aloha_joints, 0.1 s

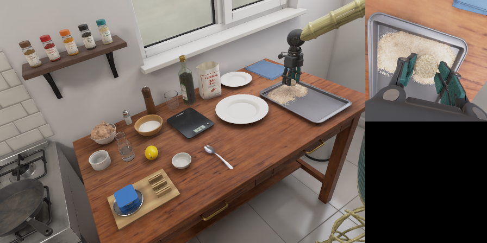R joints 47 99 104 101 90 60 -145, 465 -783 928, 1 1 -100, -52 -86 -1, 53. Torso joints 826. Base. Camera 292 495 1632, 48 -64 -60, -85 -49 -16
[0.821, 1.725, 1.812, 1.764, 1.563, 1.052, -2.539, 0.48, 0.826, 0.000, 0.000, 0.000]

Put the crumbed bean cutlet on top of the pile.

[0.769, 1.729, 1.917, 1.835, 1.546, 1.104, -2.463, 0.47, 0.826, 0.000, 0.000, 0.000]
